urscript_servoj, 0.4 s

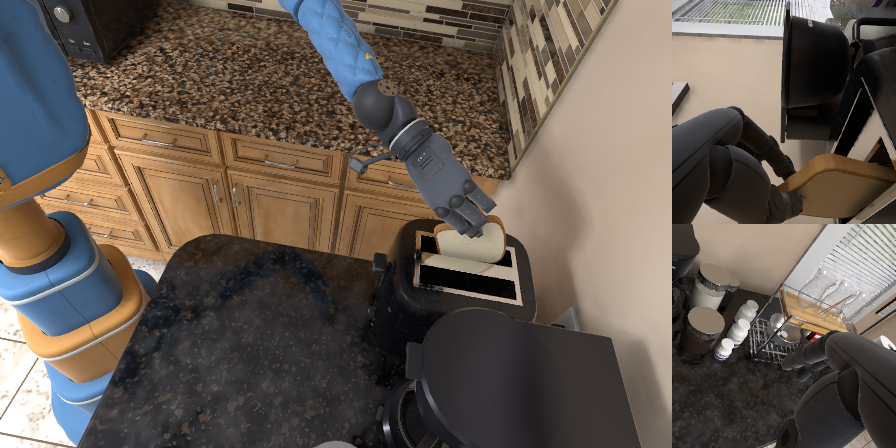R joints 103 10 -90 108 -114 93 -82, 430 43 417, 0 0 -100, 100 0 0, 96, tips 17 -13 122, 29 106 123, 6 107 125, -18 107 121. L joints 20 69 -34 85 -12 -14 35, 576 581 260, 60 55 -58, -79 52 -33, 0, tips 17 -33 124, 24 -55 125, 6 -44 73, -13 -41 65. Torso joints 642. Camera 723 180 700, -45 41 -79, 58 81 8
servoj([1.7903, 0.1681, -1.5749, 1.8886, -1.9975, 1.6278, -1.4326]) # right
rq_move(0) # right
set_thumb([0.017, -0.013, 0.122]) # right
set_index([0.029, 0.106, 0.123]) # right
set_middle([0.006, 0.107, 0.125]) # right
set_ring([-0.018, 0.107, 0.121]) # right
servoj([0.3471, 1.2078, -0.5931, 1.4895, -0.2014, -0.2510, 0.6172]) # left
rq_move(255) # left
set_thumb([0.017, -0.033, 0.124]) # left
set_index([0.024, -0.055, 0.125]) # left
set_middle([0.006, -0.044, 0.073]) # left
set_ring([-0.013, -0.041, 0.065]) # left
set_torso([0.642])

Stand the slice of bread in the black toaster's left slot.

servoj([0.4945, 1.1874, -0.7925, 1.3671, -0.0336, -0.1783, 0.5689]) # left
rq_move(254) # left
set_thumb([0.017, -0.034, 0.123]) # left
set_index([0.024, -0.054, 0.124]) # left
set_ring([-0.013, -0.041, 0.066]) # left
